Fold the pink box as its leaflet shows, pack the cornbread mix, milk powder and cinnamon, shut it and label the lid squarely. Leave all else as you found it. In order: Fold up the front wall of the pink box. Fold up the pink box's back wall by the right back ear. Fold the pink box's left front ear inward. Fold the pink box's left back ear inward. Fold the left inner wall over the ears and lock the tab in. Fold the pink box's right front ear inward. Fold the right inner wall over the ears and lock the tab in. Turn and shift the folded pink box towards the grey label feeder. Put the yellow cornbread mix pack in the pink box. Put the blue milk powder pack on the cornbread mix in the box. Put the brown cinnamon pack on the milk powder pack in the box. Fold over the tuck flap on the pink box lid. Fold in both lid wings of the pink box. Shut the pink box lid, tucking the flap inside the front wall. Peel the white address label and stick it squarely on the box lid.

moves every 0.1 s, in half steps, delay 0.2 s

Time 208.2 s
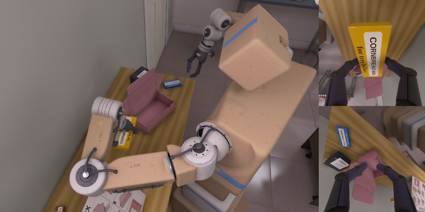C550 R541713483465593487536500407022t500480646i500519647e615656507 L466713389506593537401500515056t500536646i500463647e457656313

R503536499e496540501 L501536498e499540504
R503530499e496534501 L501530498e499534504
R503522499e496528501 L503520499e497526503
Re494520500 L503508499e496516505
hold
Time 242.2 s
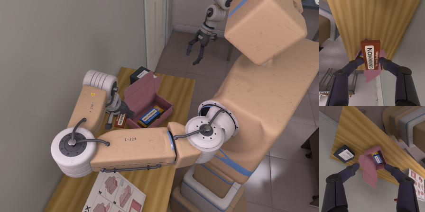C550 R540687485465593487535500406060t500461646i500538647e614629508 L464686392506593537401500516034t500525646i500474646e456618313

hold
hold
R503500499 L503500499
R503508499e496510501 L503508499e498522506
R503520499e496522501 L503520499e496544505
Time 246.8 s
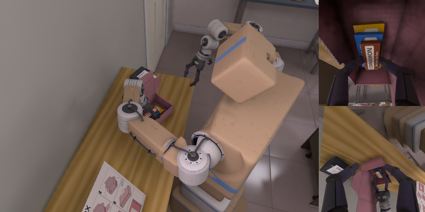C550 R541724485465593487535500406060t500461646i500538647e614666509 L489754450525593528426500567034t500525646i500474646e475672378

hold
L503498492
L501500492
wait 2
R486498491500492500500t500511500i500489500 Lt500497499i500505499
R469498486499482502500t500512500i500488500e471490499 Lt500499500i500501500
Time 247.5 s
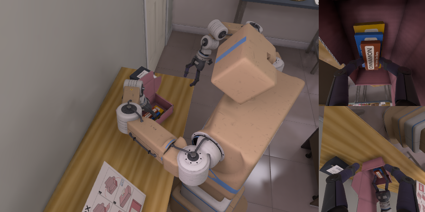C550 R541724485465593487535500406060t500461646i500538647e614666509 L489754449525593528426500567034t500525646i500474646e475672377

R463496484499478502500t500508500i500492500e467484498 Lt500502500i500498500
R463496484499478502500t500504499i500493498e465478497 L502494494t500504500i500496500
R466498482499480502500t500502500i500497500e465478497 L501476492
R466496482499480504500t500504499i500495499e468482496 L500454487
R466496482499478504500t500506499i500493499e466484495 L501440479t500502500
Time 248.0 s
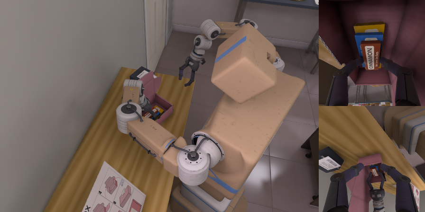C550 R532724481467592479552499414037t500473646i500526646e606662508 L488753449525593528426500567040t500528646i500471647e474671377

R465496484499478502500t500502500i500497500e460480493 L499434472
R465498484499480502500t500499501i500502501 L481442456501500498500
R465496484499480502500t500497501 L459454440
R464498482499480502500 L446464427503500497500
R468496483499480504500i500501500 L443466424
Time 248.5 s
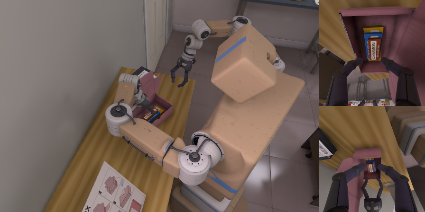C550 R522724477470591472568499427033t500475646i500524647e596658506 L484738439525592528425500567043t500530646i500470647e465663366

R482498490499488502500 L443466424501502496500
R495498496 L440466425501502496500
L442466426503500497500
L447468430
L468480456
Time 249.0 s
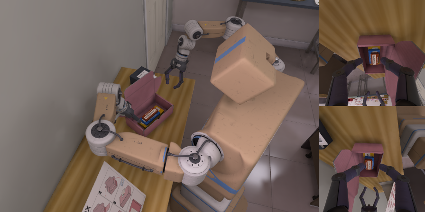C550 R517724475472591468575500433034t500474646i500525647e590658504 L467729420528591531425500567043t500530646i500470647e456659344

hold
hold
hold
hold
hold
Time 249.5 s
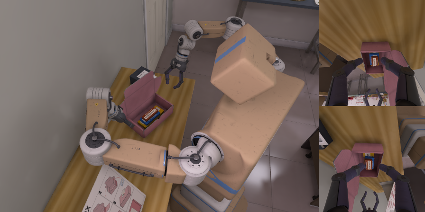C550 R517724475472591469574500433034t500474646i500525647e590658504 L463727414528591531425500567043t500530646i500470647e455658340

hold
L504498501
hold
hold
hold
R494458500488500511500t500503499i500496499 L513514513503500499500t500512500i500488500
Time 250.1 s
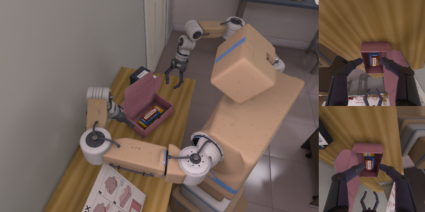C550 R517724475472591469574500433034t500474646i500525647e590658504 L463727415528591531425500567043t500530646i500470647e455658340

R485418499479500520500t500508498i500488497 L523532531503500497500t500516500i500484500
R483404501473500523500t500504499i500494499 L527538539503500497500i500486500
R480406502473500525500t500509498i500487496 L526538536505500497500e506524532
R468418500479500527500t500497502i500505502 L524538529505500497500e506524527
R453438497484498528500 L520534523e509524524
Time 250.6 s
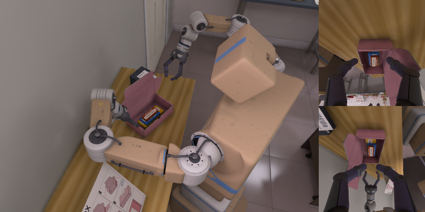C550 R513705475458578453574500433020t500480645i500517645e597656506 L468735422531589533426500567073t500545646i500456647e456663346

R430460494491498533500t500494502 L514532515503500499500e505520523
R418480494497498535500 L506526506
R422496489499498529500 L504516499
R434506484501500523500i500501500
R451516477
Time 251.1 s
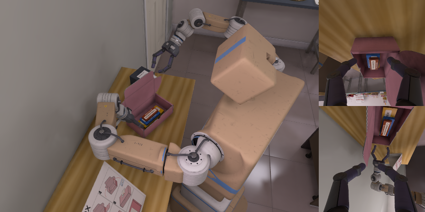C550 R494696474440560446574516435029t500476646i500522647e591659504 L471744427532588535426500567074t500546646i500455647e458668349

R465522472502502507500
R470526471
R471528472503500503500
R471526472
R475524473
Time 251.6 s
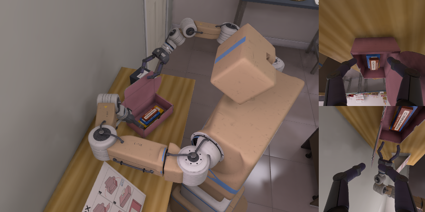C550 R482702468436556447573522435030t500476646i500523647e584665501 L471744426532588535426500567074t500546646i500455647e457668349

R485512482501500503500
hold
R503498497
hold
Rt500506500i500494500
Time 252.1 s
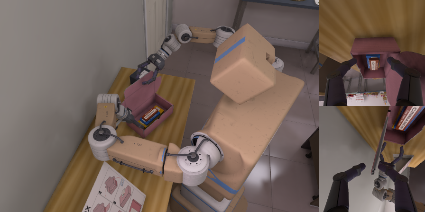C550 R478706465435556448573524435030t500476646i500523647e580667499 L471744426532588535426500567074t500546646i500455647e457668349

L501502498
Rt500506500 L500508500
Rt500506500i500494500 L502512501
Rt500506500i500494500 L503512499
Rt500506500i500494500 L501512498
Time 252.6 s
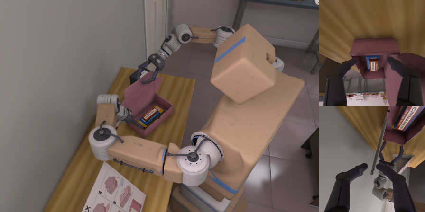C550 R478706465435556448572524435017t500483646i500517647e580667499 L471745427532588535426500567074t500546646i500455647e458669350

Rt500506500i500494500 L501510498
Rt500506500i500494500 L501508498
Rt500506500i500494500
Ri500494499
Rt500512493i500482490
